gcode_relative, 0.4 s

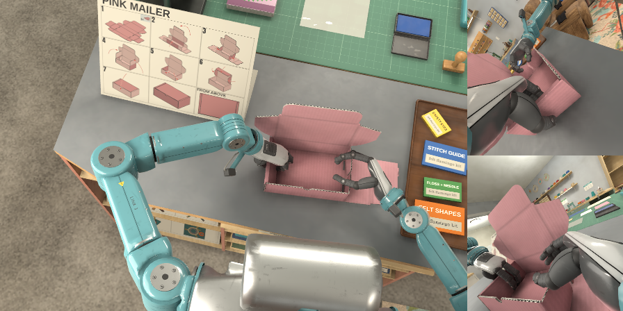R 489 -79 69, -3 97 -23, 99 6 13, 29, tips 15 25 124, 21 70 125, 4 69 125. L 477 95 21, 9 1 -100, -14 99 0, 24, tips 15 -28 124, 21 -67 125, 5 -68 125. Base. Camera -19 97 1283, 37 8 -93, 22 -97 1

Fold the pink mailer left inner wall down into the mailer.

T1 G91 G1 X0.0 Y0.0 Z0.0 A0.0 B0.0 C0.0 S33.4
T1 M100 (thumb) 0.3 -1.1 -0.4
T2 G91 G1 X-1.0 Y4.8 Z1.8 A0.0 B0.0 C0.0 S7.9
T2 M100 (thumb) 0.2 -5.2 -0.9
T2 M100 (index) -0.6 5.2 -0.7
T2 M100 (middle) 0.0 3.2 -0.6
